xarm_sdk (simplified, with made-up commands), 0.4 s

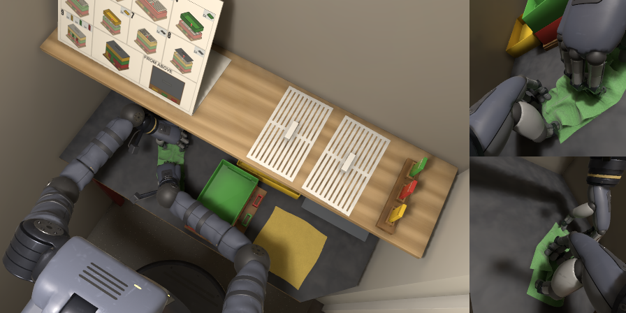R 418 212 736, 0 0 -100, 74 67 0, 47, tips 15 18 124, 21 82 125, 4 79 125, -13 76 122, -27 78 109. L 534 267 736, 0 0 -100, -41 91 0, 44, tips 15 -21 124, 21 -79 125, 5 -82 125, -13 -76 122, -28 -77 109. Base. Camera 160 -166 2115, 31 16 -94, 51 -86 3
right.set_servo_cartesian([417.9, 212.1, 735.7, -180.0, 0.0, 132.2])
right.set_gripper_position(419)
right.move_thumb(14.9, 17.8, 124.3)
right.move_index(21.0, 81.6, 125.2)
right.move_middle(4.0, 78.6, 125.2)
right.move_ring(-12.5, 75.8, 121.8)
right.move_little(-27.5, 77.5, 109.2)
left.set_servo_cartesian([533.8, 266.9, 735.8, 179.9, -0.1, -156.0])
left.set_gripper_position(392)
left.move_thumb(14.8, -21.2, 124.1)
left.move_index(20.9, -78.6, 125.0)
left.move_middle(4.7, -82.2, 124.7)
left.move_ring(-12.5, -75.5, 121.5)
left.move_little(-27.9, -77.2, 109.1)
base.move(0.0, 0.0, 0.0)

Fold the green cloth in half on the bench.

right.set_servo_cartesian([412.2, 209.9, 735.3, -179.9, 0.0, 132.2])
right.set_gripper_position(330)
right.move_thumb(15.3, 22.0, 123.8)
right.move_index(20.9, 75.9, 125.1)
right.move_middle(4.1, 76.4, 124.7)
right.move_ring(-12.6, 74.5, 121.8)
right.move_little(-27.5, 77.4, 109.3)
left.set_servo_cartesian([531.5, 272.9, 734.7, 179.9, -0.1, -156.0])
left.set_gripper_position(253)
left.move_thumb(15.7, -31.4, 122.0)
left.move_index(20.9, -75.2, 125.3)
left.move_middle(3.9, -77.4, 124.7)
left.move_ring(-12.5, -74.4, 121.5)
left.move_little(-27.9, -75.7, 109.1)
